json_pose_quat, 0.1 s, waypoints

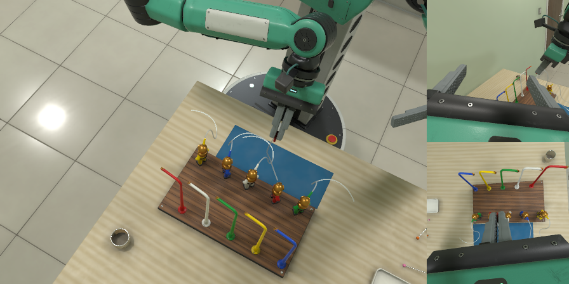R 513 181 309, 47 15 -87, 30 -95 0, 4. L 443 399 435, 83 -56 -7, -54 -75 -39, 110. Camera 957 334 1084, -39 -27 -88, -63 77 4
{"right": {"position": [0.513, 0.181, 0.309], "rotation": [0.039, -0.956, -0.145, -0.253], "gripper": 0.004}, "left": {"position": [0.443, 0.399, 0.435], "rotation": [0.066, 0.643, -0.349, 0.679], "gripper": 0.110}}

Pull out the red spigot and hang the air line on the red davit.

{"right": {"position": [0.536, 0.152, 0.341], "rotation": [0.038, -0.957, -0.143, -0.251], "gripper": 0.000}, "left": {"rotation": [0.066, 0.643, -0.350, 0.679]}}
